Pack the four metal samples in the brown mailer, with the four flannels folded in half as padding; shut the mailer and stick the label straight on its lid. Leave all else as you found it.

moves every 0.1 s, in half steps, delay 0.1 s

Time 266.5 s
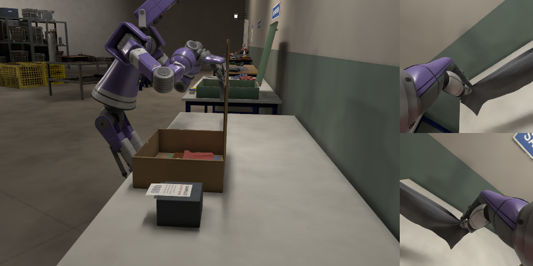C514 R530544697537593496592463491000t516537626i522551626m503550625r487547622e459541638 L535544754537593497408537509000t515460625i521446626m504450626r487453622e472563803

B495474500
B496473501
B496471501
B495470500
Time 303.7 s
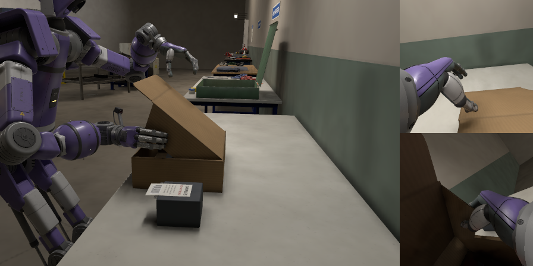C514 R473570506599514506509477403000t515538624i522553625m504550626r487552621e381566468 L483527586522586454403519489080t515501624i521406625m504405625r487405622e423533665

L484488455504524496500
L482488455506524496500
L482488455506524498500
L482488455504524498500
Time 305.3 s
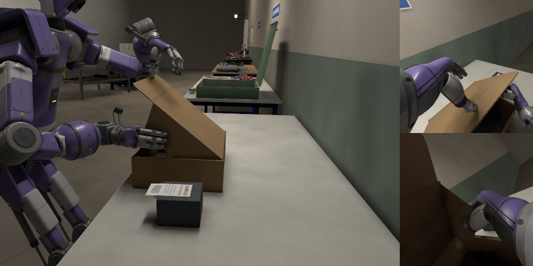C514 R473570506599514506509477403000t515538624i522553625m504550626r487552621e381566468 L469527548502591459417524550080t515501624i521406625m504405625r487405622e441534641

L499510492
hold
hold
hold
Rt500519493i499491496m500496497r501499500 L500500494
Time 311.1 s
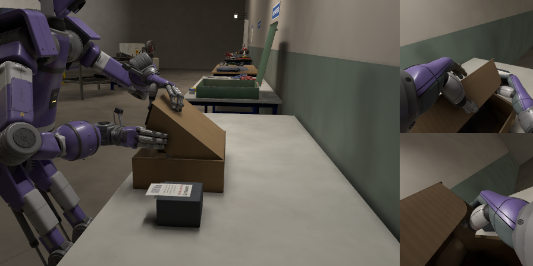C514 R473571505599514506509476403000t514539624i520553625m504551625r488550620e381566467 L470554532506589455417529547081t515502624i521406625m504405625r487405622e436549634

hold
Lt496495501
Rt502510497i500494498m500498499
Rt500500499i500499500m501500500
Rt500499500i500501500m500501500r500501500 Lt496495500
Rt500499500i500502500m500502500r500502500
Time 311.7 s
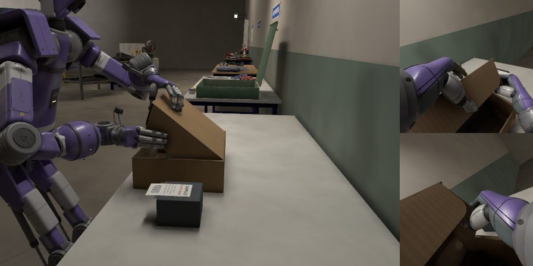C514 R473570505599514506509476403000t514537625i520554626m504551626r488550620e381566467 L470554532506589455417529547080t515501625i521406625m504405625r487405622e436549634

Rt500499500i500502500m500503500r500503500
Rt500498500i500503500m500503500r500504500
Rt500492500i500508500m500511500r500510501
Rt501487500i500513500m500516500r500510501 L504502500500500498500
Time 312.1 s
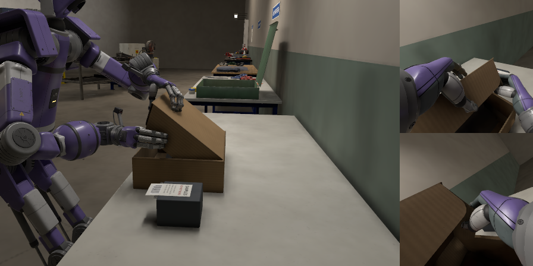C514 R473570505599514506509476403004t514536625i520557625m504554626r488553620e381566467 L470554532506589455417529547080t515500624i521406625m504405625r487405622e435549634

Rt501487500i501514500m500513499r500513501 Lt497496500
Ri501509500m500510499r500511501 L504502502
Rr499509501
hold
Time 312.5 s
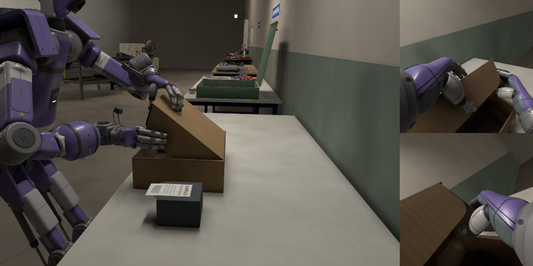C514 R473571505599514506509476403034t515522625i521572625m504570625r488569621e381566467 L470554532506589455417530547080t515500624i521406625m504405625r487405622e435549634

hold
Rr500501500
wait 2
R490502501t500497500i500503500m501503500r500503500 Lt498497500
R476504502502500502500
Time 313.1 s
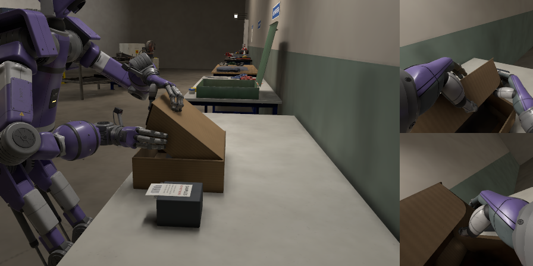C514 R473571505599514506509476403036t515521625i521572625m503572625r487573622e381566467 L470554532506589455417530547080t514500624i521406625m504405625r487405622e435549634

R464508503502502502500m500503500
R458510503502502502500e462510505
R452510504502502502500
R454510500500502502500
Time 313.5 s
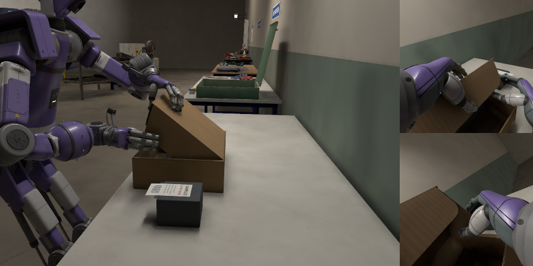C514 R465572506599515506509478403042t515519625i521575625m504575625r487575622e375567467 L470555532506589455417530547080t515501624i521406625m504405625r487405622e435549634

R461510489492500503500
R466512479482498503500
R478512474476496504500 Lt497496501
R490510471474496504500
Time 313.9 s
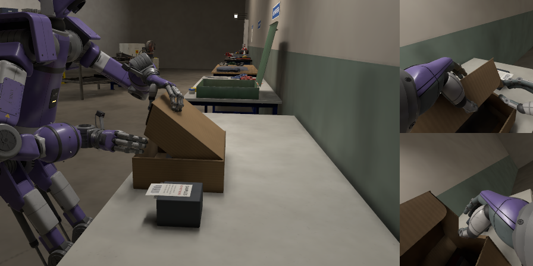C514 R455575503598518505510470405042t515518625i521575625m504575625r487575622e368564462 L470554532506589455417530547080t515501624i521406625m504405625r487405622e435549634

R496508468474496502500
R499508466474496502500
R502506468474494502500
R503506468474494504500
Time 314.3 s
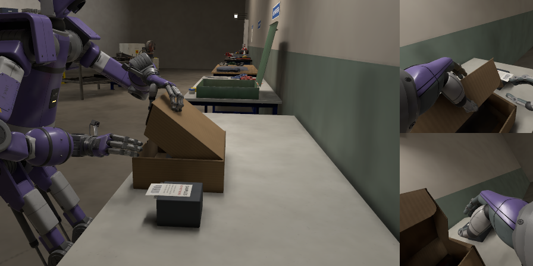C514 R454576497598521504513454412042t515518625i521575625m504575625r487575622e366559458 L470554532506589455417530547080t515501625i521406625m504405625r487405622e435549634

R503506468474496504500
R502508468474496502500e504470476
R502508468474494502500
R503506468474494504500
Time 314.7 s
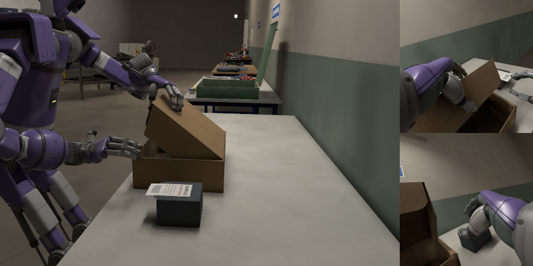C514 R455578490597524504518438424042t515518625i521575625m504575625r487575622e366553452 L470554532506589455417530547080t515501625i521406625m504405625r487405622e435549634

R502508470474494506500
R502510472474494504500
R502512472474496504500
R502510472474496504500 Lt497497500
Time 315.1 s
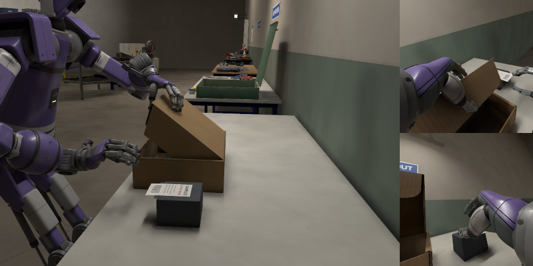C514 R455580483596527503523425438042t515518625i521575625m504575625r487575622e365547448 L470554532506589455417530547080t515501625i521406625m504405625r487405622e435549634

R502510472474494506500
R504510472474494506500
R504510474474496506500
R502510474474496506500
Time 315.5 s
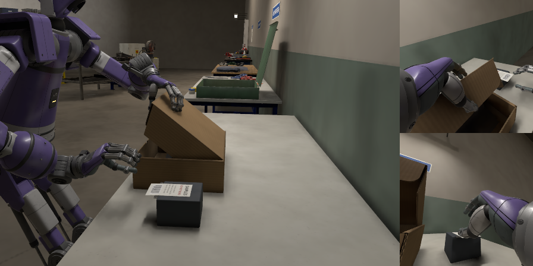C514 R455583476595532501529414458042t515518625i521575625m504575625r487575622e365541445 L470554532506589455417530547081t515501625i521406625m504405625r487405622e435549634

R502512474475494508500
R502512474475494508500 Lt497496500
R502512474475496508500
R502512474474496506500
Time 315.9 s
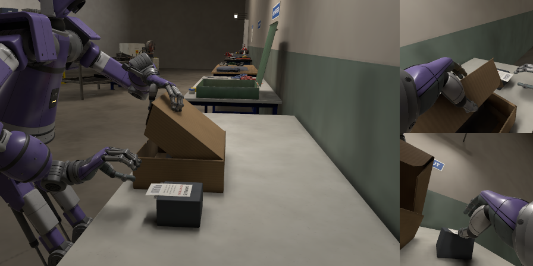C514 R456585471593536498535410474042t515518625i521575625m504575625r487575622e365538443 L470554532506589455417530547081t515501624i521406625m504405625r487405622e435549634

R502512476476494506500
R500510480480496506500
R501508484484498505500
R501506488488498503500
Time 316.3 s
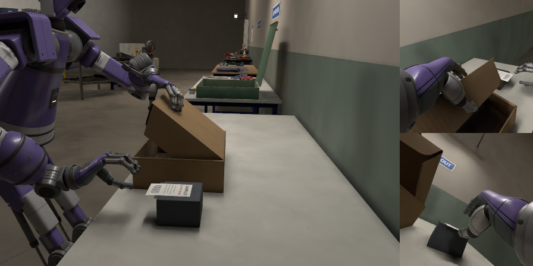C514 R456587465592540495539408492042t515518625i521575625m504575625r487575622e365535442 L470554532506589455417530547081t515501624i521406625m504405625r487405622e435549634

hold
hold
hold
L504502502500500498500
L500506500500500496500
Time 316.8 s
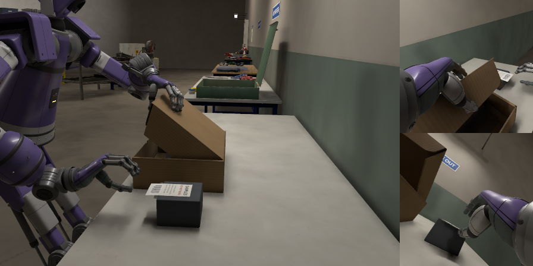C514 R456588464591540493540409497042t515518625i521575625m504575625r487575622e364534441 L470554532507589455417530547080t515501624i521406625m504405625r487405622e435549634

L498510500500500494500
L498512502500500494500
L498514502500500494500
L498514502499500492500
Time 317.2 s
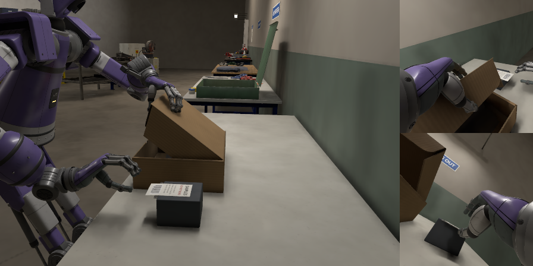C514 R456588464591540493540409497042t515518625i521575625m504575625r487575622e364534441 L469556532509589455418532547080t515500624i521405625m504405625r487405622e434550635

L496514502499500492500
L496514502500500494500
L498512500500500494500
L498512500500500494500
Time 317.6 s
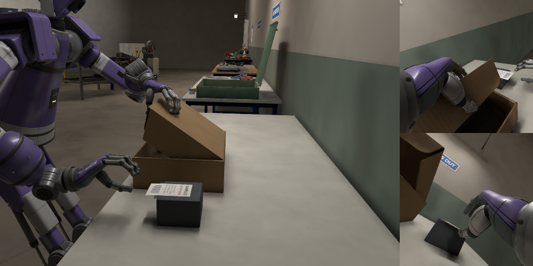C514 R456588464591540493540409497042t515518625i521575625m504575625r487575622e364534441 L468558532513588455419536547080t515500624i521405625m504405625r487405622e432552636

L498514502500500494500t498497500
L498514502500500494500
L498514502500500494500i500501500
L498514502500500494500t498498500
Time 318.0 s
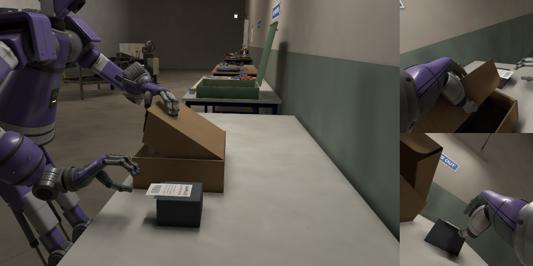C514 R456588464591540493540409497042t515518625i521575625m504575625r487575622e364534441 L467560532516587454421539547080t515500624i521405625m504405625r487405622e430554636

L498514502499500492500
L498514500
L498512500500500494500
L498512502500500494500
